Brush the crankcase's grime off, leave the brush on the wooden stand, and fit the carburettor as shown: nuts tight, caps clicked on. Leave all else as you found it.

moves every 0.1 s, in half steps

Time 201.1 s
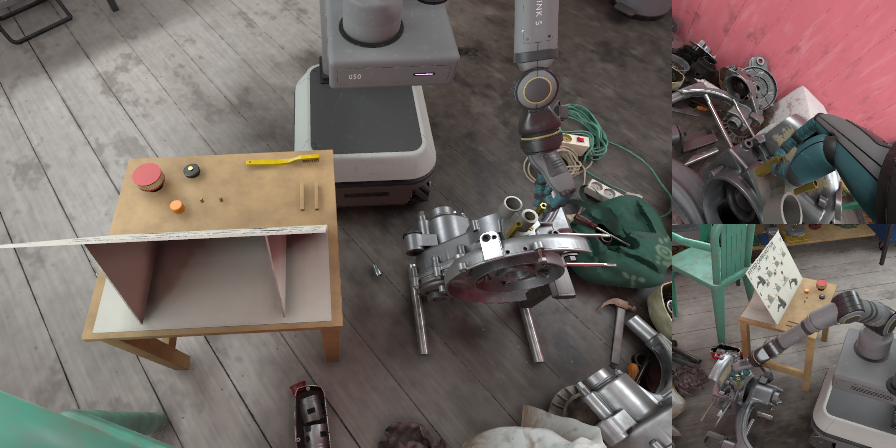C561 R599658345506599484537483409000t509530603i514547605m506538553e568563431

R502498501500510500500
R502498501498520499500
R502498501499526497500
R504498502498528499500
R504498502501522498500
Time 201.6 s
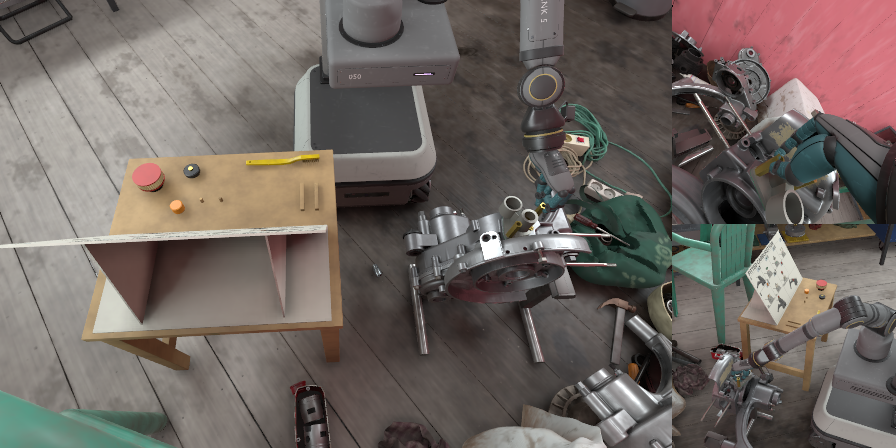C561 R599658345504598483526483405000t511530604i514548605m506538553e571565435

hold
hold
hold
hold
R502498501498512499500t514529484
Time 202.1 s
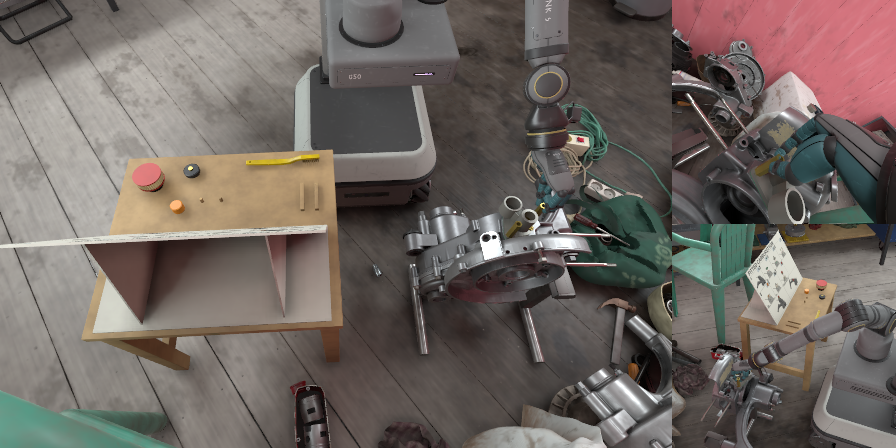C561 R599658345504599483520483404000t512530604i514548605m506538553e572566436

R500498500498524499500
R500498500500532500500
R502498501500536500500
R504498502500538500500t510529485
R500500504500536500500t493510495i505475486
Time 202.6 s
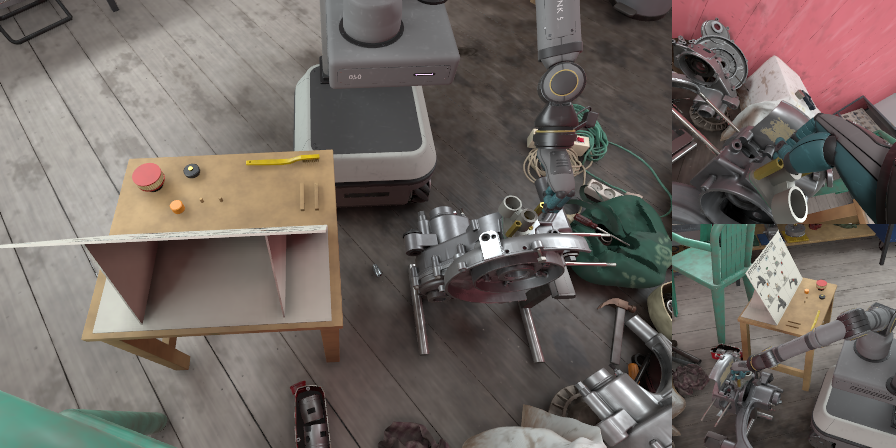C561 R599657344500599483499483401000t525554592i514543604m506538553e577570440

R501498507500526500500t491501501
R500498509500516500500
Rt493501501i505476486
R498500508
Rt493501500
Rt493499501i505478487m500501499
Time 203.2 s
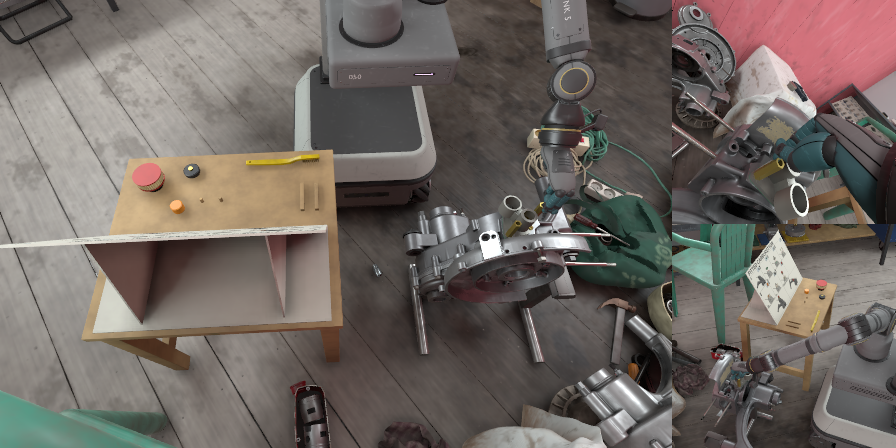C561 R599657344499598482490482402000t523554594i514543604m506538553e579573441

R499498506t492492505i503485492m500500498
R499486506t492485509i501493496m500501498
R499474506t491479511i499501499
R499464506m500500502
R497464505m500499504
R497474501t494490503i499500499m500498504
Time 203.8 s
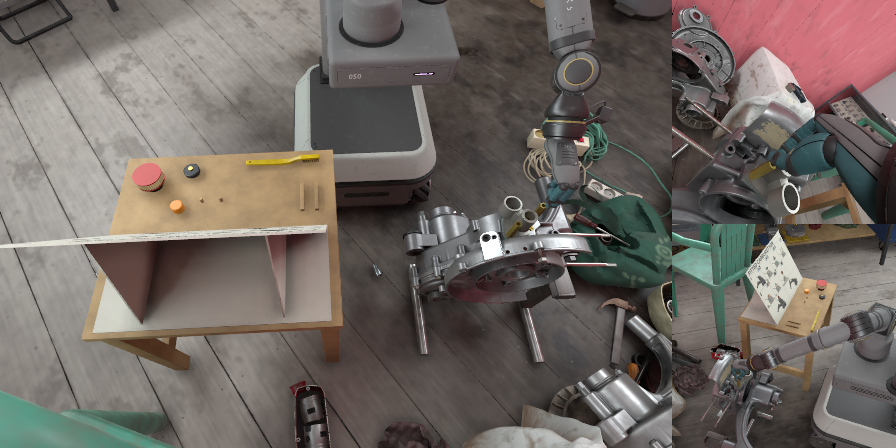C561 R599653346498598483490483402000t518536604i514546604m506538553e577570442

Rt496497501i498505500m500498510
Rt498502501i498503501
Rt499503500i498504501
hold
Ri499500500
Rt499494500i498502500
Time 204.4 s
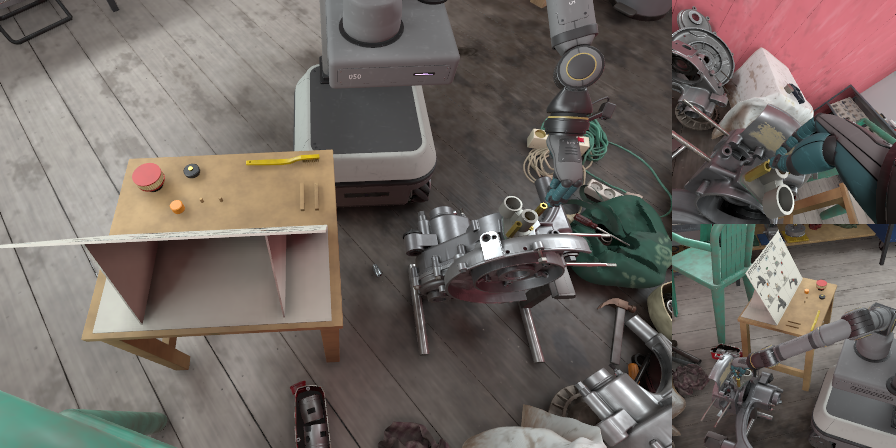C561 R599651345498598483490483402000t514536605i513550605m506536563e577569443

Rt499488500i498506500
hold
Rt500493500
hold
hold
hold
